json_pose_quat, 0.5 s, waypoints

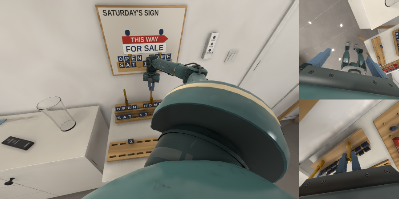R 407 -630 210, 0 -1 -100, -95 -33 1, 14. L 383 163 541, 0 0 -100, 0 -100 0, 110. Base. Head -58 40. Camera 74 -72 649, 41 -65 -64, -85 -53 0
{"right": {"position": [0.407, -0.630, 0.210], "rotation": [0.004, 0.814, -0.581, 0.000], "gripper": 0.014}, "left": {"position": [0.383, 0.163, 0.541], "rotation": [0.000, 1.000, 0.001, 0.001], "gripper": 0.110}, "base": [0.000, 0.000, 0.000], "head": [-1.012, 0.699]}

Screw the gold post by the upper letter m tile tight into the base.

{"right": {"rotation": [0.004, 0.387, -0.922, 0.003], "gripper": 0.000}, "head": [-1.009, 0.698]}
